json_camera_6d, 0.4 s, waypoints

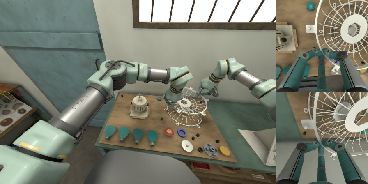R 441 12 659, -3 58 81, -79 -51 34, 0, tips 0 -9 146, 7 4 146, -7 1 145. L 206 75 586, 9 60 80, 92 -36 17, 0, tips 0 9 146, 3 -4 144, -4 -4 145. Base. Camera 595, 0 -77 -64
{"right": {"position": [0.441, 0.012, 0.659], "rotation": [-0.607, 0.635, -0.477, -0.794, -0.506, 0.335], "gripper": 0.000, "thumb": [0.000, -0.009, 0.146], "index": [0.007, 0.004, 0.146], "middle": [-0.007, 0.001, 0.145]}, "left": {"position": [0.206, 0.075, 0.586], "rotation": [-0.389, -0.713, 0.583, 0.916, -0.364, 0.166], "gripper": 0.000, "thumb": [0.000, 0.009, 0.146], "index": [0.003, -0.004, 0.144], "middle": [-0.004, -0.004, 0.145]}, "base": [0.000, 0.000, 0.000]}

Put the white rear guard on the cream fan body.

{"right": {"position": [0.350, -0.034, 0.624], "rotation": [-0.607, 0.631, -0.483, -0.794, -0.503, 0.341], "gripper": 0.013, "thumb": [0.000, 0.008, 0.136], "index": [-0.016, -0.011, 0.127], "middle": [0.015, -0.006, 0.131]}, "left": {"position": [0.116, 0.029, 0.551], "rotation": [-0.389, -0.711, 0.585, 0.917, -0.363, 0.167], "gripper": 0.014, "thumb": [0.000, -0.009, 0.134], "index": [-0.016, 0.009, 0.129], "middle": [0.016, 0.009, 0.129]}, "base": [0.000, 0.000, 0.001]}
